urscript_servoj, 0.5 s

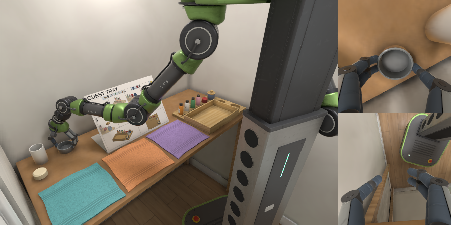R joints 9 -51 133 -38 -65 -108, 168 -296 -12, 0 0 -100, -34 94 0, 55, tips 0 -37 146, 12 36 147, -12 36 147. L joints 55 33 61 -12 -56 -162, 440 762 30, 0 0 -100, 35 94 0, 68, tips 0 44 145, 12 -41 146, -12 -40 146. Torso joints 638. Base. Camera -519 574 677, 81 -32 -50, -38 -93 -2
servoj([0.1581, -0.8980, 2.3266, -0.6647, -1.1393, -1.8828]) # right
rq_move(143) # right
set_thumb([0.000, -0.037, 0.146]) # right
set_index([0.012, 0.036, 0.147]) # right
set_middle([-0.012, 0.036, 0.147]) # right
servoj([0.9548, 0.5773, 1.0696, -0.2032, -0.9768, -2.8249]) # left
rq_move(118) # left
set_thumb([0.000, 0.044, 0.145]) # left
set_index([0.012, -0.041, 0.146]) # left
set_middle([-0.012, -0.040, 0.146]) # left
set_torso([0.638])
set_base([0.000, 0.000, 0.0000])

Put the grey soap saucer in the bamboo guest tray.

set_index([0.012, 0.036, 0.146]) # right
set_middle([-0.012, 0.036, 0.146]) # right
servoj([0.9593, 0.5813, 1.1717, -0.1876, -1.0796, -2.8540]) # left
rq_move(148) # left
set_thumb([0.000, 0.028, 0.143]) # left
set_index([0.012, -0.027, 0.144]) # left
set_middle([-0.012, -0.026, 0.145]) # left
